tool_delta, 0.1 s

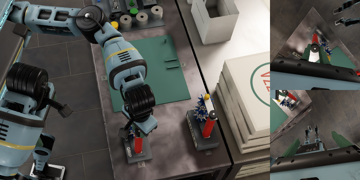R -232 930 461, 0 100 0, -21 0 -98, 110. L 19 1159 546, 0 100 0, -68 0 73, 27. Base. Camera 1334, 0 86 52, 100 0 0

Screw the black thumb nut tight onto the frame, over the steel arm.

R500500500 L500500500499501555473 B500500500
